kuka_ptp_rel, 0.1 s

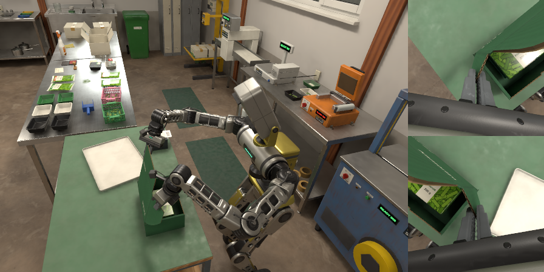R joints 91 34 -64 81 -101 91 -8, 580 -154 1068, 38 22 -90, 76 -63 17, 5. L joints 88 32 -58 79 -105 94 -10, 583 154 1069, 38 -22 -90, -77 -62 -17, 5. Torso joints 359. Base. Camera 664 817 1880, -29 -76 -58, -94 33 5

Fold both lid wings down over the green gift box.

R: PTP_REL {A1 -0.03, A2 0.03, A3 -0.18, A4 1.23, A5 -0.99, A6 0.10, A7 4.36}
R: GRIP(6.2)
L: PTP_REL {A1 -0.39, A2 0.28, A3 -0.07, A4 1.83, A5 -1.00, A6 -0.19, A7 4.18}
L: GRIP(6.4)
